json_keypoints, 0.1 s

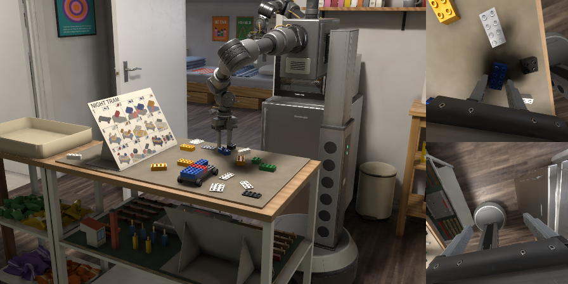R 404 -215 351, 0 0 -100, 0 -100 0, 110. L 270 470 54, 1 0 -100, -54 -84 0, 40. Base. Camera -608 2130 637, 47 -83 -29, -87 -49 0
{"right": {"points": [404.0, -215.2, 471.4, 404.1, -150.2, 351.4, 403.9, -280.2, 351.4]}, "left": {"points": [269.1, 470.4, 174.4, 253.7, 445.5, 54.3, 286.2, 495.5, 54.5]}, "base": [0.0, 0.0, 0.000]}

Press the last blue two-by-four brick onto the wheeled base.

{"right": {"points": [404.0, -215.2, 471.4, 404.1, -150.1, 351.4, 403.9, -280.1, 351.3]}, "left": {"points": [269.9, 469.7, 172.2, 253.7, 444.2, 52.3, 285.8, 494.4, 52.1]}}
